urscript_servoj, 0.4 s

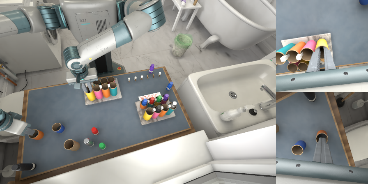R joints 120 51 -125 89 -71 80 -116, 638 -415 88, 0 0 -100, -55 -84 0, 0. L joints 120 -1 -110 95 120 -69 83, 504 -121 111, 0 0 -100, -5 -100 0, 12. Torso joints 533. Base. Camera 901 -47 778, -42 24 -88, 32 94 11
servoj([2.0961, 0.8889, -2.1863, 1.5499, -1.2424, 1.3921, -2.0290]) # right
rq_move(255) # right
servoj([2.0965, -0.0210, -1.9174, 1.6612, 2.0917, -1.2104, 1.4427]) # left
rq_move(231) # left
set_torso([0.533])
set_base([0.000, 0.000, 0.0000])

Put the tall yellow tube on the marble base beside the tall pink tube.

servoj([2.0983, 0.8891, -2.1860, 1.5515, -1.2422, 1.3935, -2.0279]) # right
servoj([2.0952, -0.0210, -1.9138, 1.6597, 2.0985, -1.2187, 1.4401]) # left
rq_move(255) # left
set_base([0.000, 0.000, -0.0001])
